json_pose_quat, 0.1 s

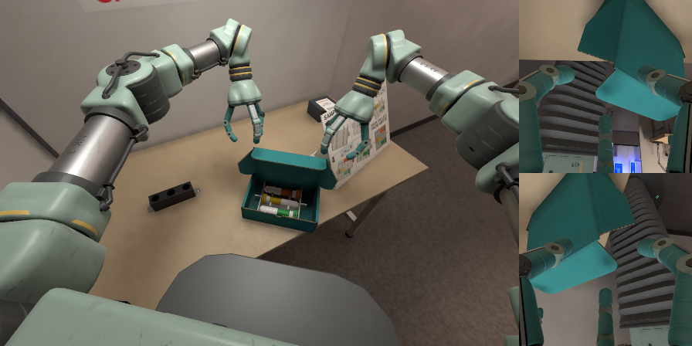R 554 -106 273, -39 24 -89, -89 -37 29, 79, tips 0 -48 147, 41 23 146, -41 24 147. L 563 133 273, -40 -21 -89, 85 -43 -29, 77, tips 0 47 147, 40 -23 147, -40 -23 147. Base. Camera 104 15 665, 63 12 -77, 19 -98 0
{"right": {"position": [0.554, -0.106, 0.273], "rotation": [0.016, 0.793, -0.563, -0.233], "gripper": 0.079, "thumb": [0.000, -0.048, 0.147], "index": [0.041, 0.023, 0.146], "middle": [-0.041, 0.024, 0.147]}, "left": {"position": [0.563, 0.133, 0.273], "rotation": [0.023, -0.814, -0.532, 0.233], "gripper": 0.077, "thumb": [0.000, 0.047, 0.147], "index": [0.040, -0.023, 0.147], "middle": [-0.040, -0.023, 0.147]}, "base": [0.000, 0.000, 0.000]}

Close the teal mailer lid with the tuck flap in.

{"right": {"position": [0.554, -0.108, 0.259], "rotation": [0.032, 0.805, -0.546, -0.228], "gripper": 0.049, "thumb": [0.000, -0.040, 0.146], "index": [0.029, 0.017, 0.145], "middle": [-0.028, 0.017, 0.145]}, "left": {"position": [0.563, 0.129, 0.259], "rotation": [0.042, -0.824, -0.517, 0.228], "gripper": 0.074, "thumb": [0.000, 0.046, 0.147], "index": [0.039, -0.023, 0.147], "middle": [-0.039, -0.023, 0.147]}}
